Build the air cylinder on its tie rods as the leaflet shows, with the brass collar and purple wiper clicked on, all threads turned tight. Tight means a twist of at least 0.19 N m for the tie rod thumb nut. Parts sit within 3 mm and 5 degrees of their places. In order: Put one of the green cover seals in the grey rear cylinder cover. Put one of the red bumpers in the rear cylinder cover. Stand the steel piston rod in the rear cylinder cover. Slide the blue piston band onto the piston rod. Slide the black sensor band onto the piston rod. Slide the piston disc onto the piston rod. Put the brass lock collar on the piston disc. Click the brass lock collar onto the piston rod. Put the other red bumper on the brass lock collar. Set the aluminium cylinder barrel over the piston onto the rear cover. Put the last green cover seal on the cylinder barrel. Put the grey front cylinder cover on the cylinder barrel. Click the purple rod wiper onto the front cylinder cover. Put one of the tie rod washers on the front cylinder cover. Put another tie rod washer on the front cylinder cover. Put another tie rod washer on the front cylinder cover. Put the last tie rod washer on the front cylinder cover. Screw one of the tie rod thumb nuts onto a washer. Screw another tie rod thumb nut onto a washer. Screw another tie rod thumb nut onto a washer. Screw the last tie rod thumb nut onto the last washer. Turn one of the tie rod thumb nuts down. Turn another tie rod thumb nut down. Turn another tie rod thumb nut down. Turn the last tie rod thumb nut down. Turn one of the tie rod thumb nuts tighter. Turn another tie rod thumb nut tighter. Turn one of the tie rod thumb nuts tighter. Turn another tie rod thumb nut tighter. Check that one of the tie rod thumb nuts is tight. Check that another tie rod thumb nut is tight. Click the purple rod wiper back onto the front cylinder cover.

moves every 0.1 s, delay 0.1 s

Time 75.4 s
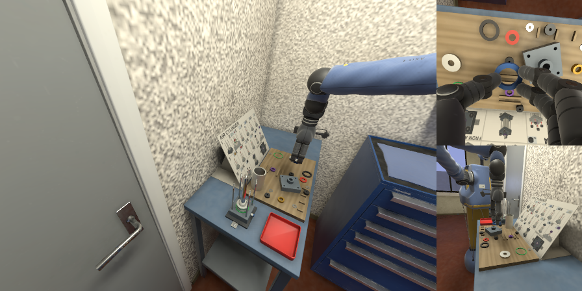C534 R596615401499600499448499414024t500476676i515523678m485523678e652499312

R458477470e493485497
R459477471e494488498
R459477471499501500500e488478497
R458477470e483471495
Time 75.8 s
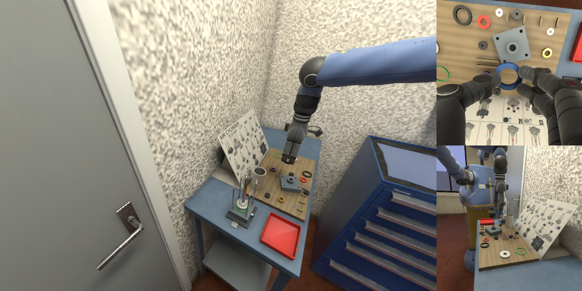C534 R579605389499600499448499415024t500476676i515523678m485523678e649491310

R457477470e484475496
R457478470499500501500e488484498
R458478470e489487500
R458479470e488488502
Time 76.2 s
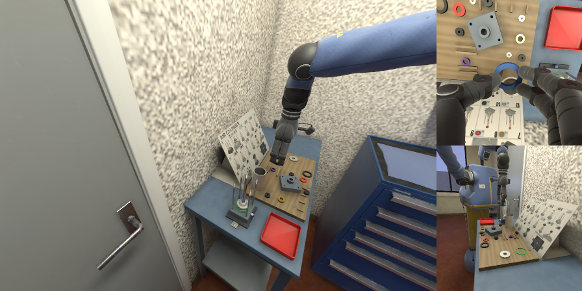C534 R562596376499600499447499415024t500476676i515523678m485523678e643481309

R457479470e486488503
R457480470e485488503
R456481469499501501500e483489504
R456484469e482490505
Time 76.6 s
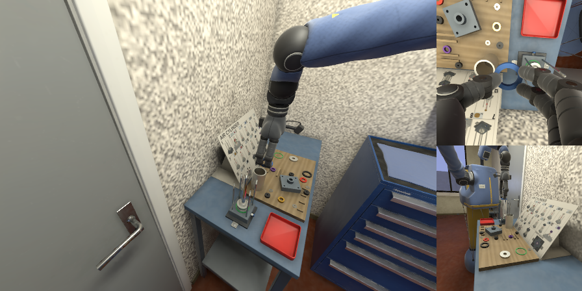C534 R547589365499600499447499415024t500476676i515523678m485523678e637476309

R458487471
R465495477
R475502483
R486503491
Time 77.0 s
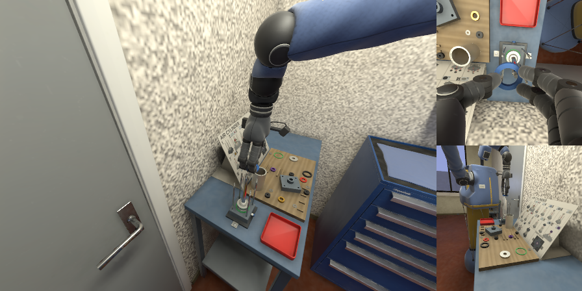C534 R532585355499600499447499415024t500476676i515523678m485523678e630471312

Rt500510496i500492497m500492497
hold
hold
R497503498
